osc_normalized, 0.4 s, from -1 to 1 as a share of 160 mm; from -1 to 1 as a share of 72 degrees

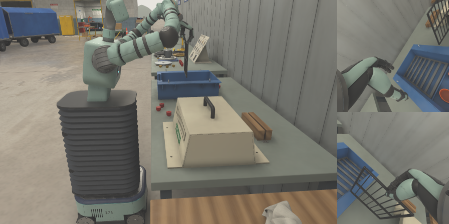R 504 12 377, 0 8 -100, 100 0 0, 1, tips 13 33 104, 17 46 105, 4 46 105. L 471 346 382, 1 0 -100, -96 29 -1, 68, tips 13 1 105, 18 -80 105, 3 -79 106. Base. Camera 320 -1383 507, 5 93 -37, 100 -6 -2

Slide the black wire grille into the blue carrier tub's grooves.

[0.004, 0.009, -0.002, -0.001, -0.002, 0.000, 1.00, -0.007, -0.004, 0.000, 0.000, 0.000, 0.000, 0.000, 0.000, 0.000, 0.004, 0.010, -0.006, -0.001, -0.001, 0.000, -0.69, 0.000, 0.000, 0.000, 0.000, 0.000, 0.000, 0.000, 0.000, 0.000, -0.378, 0.566, 0.001]
